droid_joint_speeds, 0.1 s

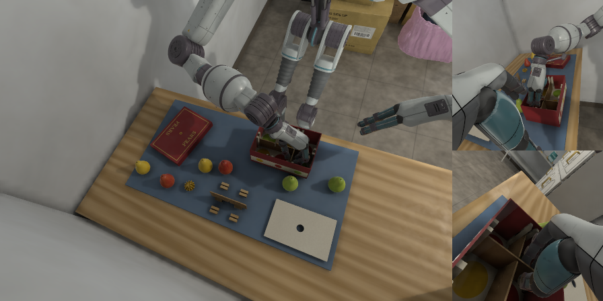R joints 68 22 -74 108 61 -57 -28, 524 196 68, 19 12 -97, -17 98 8, 15, tips 21 40 154, 30 76 154, 5 76 154. L joints -7 50 44 129 104 -86 -21, 385 401 274, -9 -33 -94, -72 67 -17, 119, tips 21 14 152, 30 -130 154, 6 -130 154. Torso joints 510. Base. Camera 930 300 965, -30 -34 -89, -55 83 -13

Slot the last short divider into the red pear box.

[0.06, 0.00, 0.04, 0.07, 0.03, -0.08, 0.06, 0.87, 0.000, 0.000, 0.000, 0.000, 0.000, 0.000, 0.000, 0.000, 0.000, 0.00, 0.00, 0.00, 0.00, 0.00, 0.00, 0.00, 0.00, 0.000, 0.000, 0.000, 0.000, 0.000, 0.000, 0.000, 0.000, 0.000, 0.000, 0.000, 0.000, 0.00]
